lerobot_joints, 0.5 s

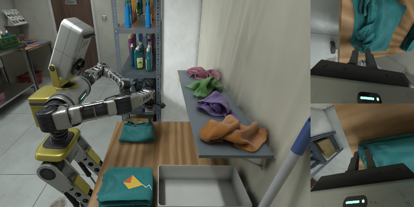R joints 94 -16 -107 57 -73 65 70, 438 185 878, 0 22 -98, 0 -98 -22, 20. L joints 42 87 -57 138 -85 54 46, 298 199 891, 12 -53 -84, -1 -85 53, 20. Torso joints 374. Base. Camera 497 -945 1559, -2 89 -45, 100 2 -1
{"right_j1.pos": 93.8, "right_j2.pos": -16.0, "right_j3.pos": -106.5, "right_j4.pos": 57.4, "right_j5.pos": -72.8, "right_j6.pos": 65.4, "right_j7.pos": 70.3, "right_grip.pos": 18, "left_j1.pos": 42.3, "left_j2.pos": 86.8, "left_j3.pos": -56.6, "left_j4.pos": 137.9, "left_j5.pos": -84.9, "left_j6.pos": 53.6, "left_j7.pos": 46.0, "left_grip.pos": 18, "t1.pos": 373.6, "forward.pos": 0.0, "left.pos": 0.0, "turn_left.pos": 0.0}

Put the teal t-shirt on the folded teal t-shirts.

{"right_j1.pos": 98.0, "right_j2.pos": -13.2, "right_j3.pos": -103.6, "right_j4.pos": 61.4, "right_j5.pos": -71.4, "right_j6.pos": 67.0, "right_j7.pos": 71.5, "right_grip.pos": 18, "left_j1.pos": 46.3, "left_j2.pos": 86.3, "left_j3.pos": -52.7, "left_j4.pos": 140.9, "left_j5.pos": -85.7, "left_j6.pos": 60.6, "left_j7.pos": 52.4, "left_grip.pos": 18, "t1.pos": 373.5, "forward.pos": -0.1, "left.pos": 0.0, "turn_left.pos": 0.0}
